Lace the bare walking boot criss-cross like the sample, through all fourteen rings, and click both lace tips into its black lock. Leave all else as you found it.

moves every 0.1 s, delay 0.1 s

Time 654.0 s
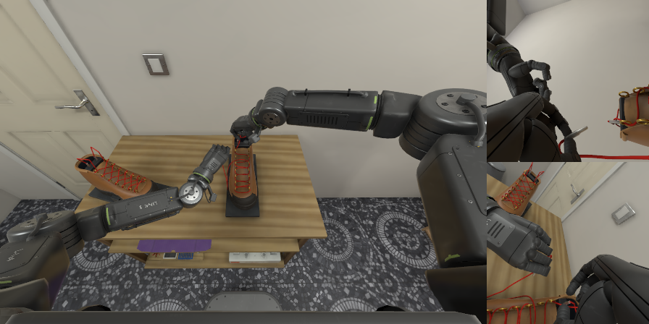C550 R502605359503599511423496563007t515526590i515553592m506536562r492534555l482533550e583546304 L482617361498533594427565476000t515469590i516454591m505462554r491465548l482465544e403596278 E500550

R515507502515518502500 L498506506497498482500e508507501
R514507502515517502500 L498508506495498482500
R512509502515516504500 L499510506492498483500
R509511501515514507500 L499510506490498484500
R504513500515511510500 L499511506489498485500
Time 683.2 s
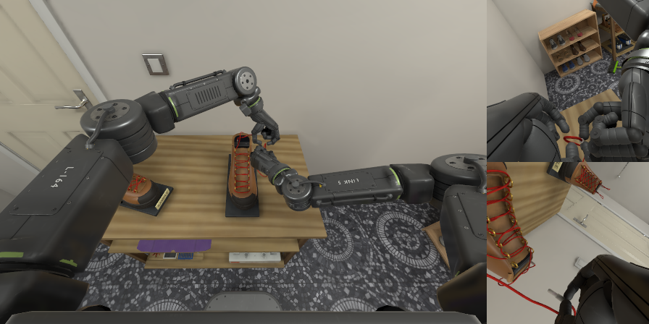C550 R518606350518517597402503518000t515531590i516545592m505537554r492536548l482535544e601568291 L518602351487595472402483488007t514474590i515447592m505464562r492466555l482468550e447554312 E500550

hold
hold
hold
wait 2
R499500500499500504500 L496496500
R500500502498501507500 L492492502501499500500
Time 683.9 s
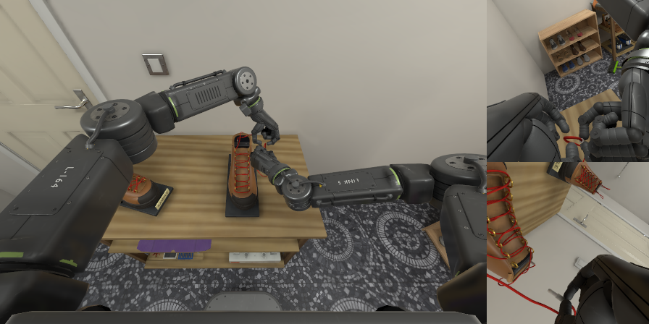C550 R518606350518517597402503518000t515531590i516545592m505537554r492536548l482535544e601568291 L518602351487595472402483488007t514474590i515447592m505464562r492466555l482468550e447554312 E500550

R501501503496501511500 L488489505502498500500
R501501504495502513500 L486489505504495499500
R501501505494502515500 L484492505507492499500
R501502505494503516500 L483496505510488499500
R502502505494503517500 L483501504513485499500
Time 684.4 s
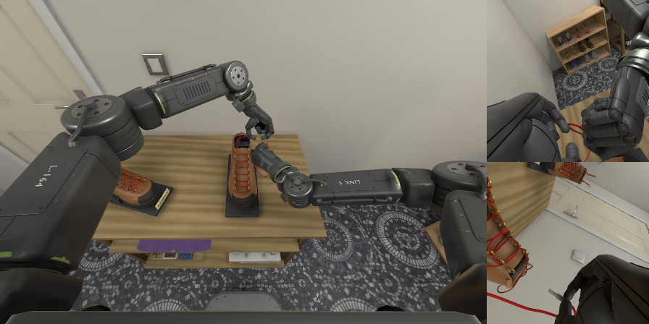C550 R519607352517527595403485521000t515531590i516545592m505537554r492536548l482535544e602571289 L513598354490597477403485480007t514474590i515447592m505464562r492466555l482468550e441552311 E500550

R502502505494502518500e502508495 L483504503514483498500
R502502506494502518500e501507496 L483505503515483498500
R502502506494502517500 L483505503515483498500
R502502505494503517500 L483505503514483498500
R502502505494503517500 L483506503514483498500
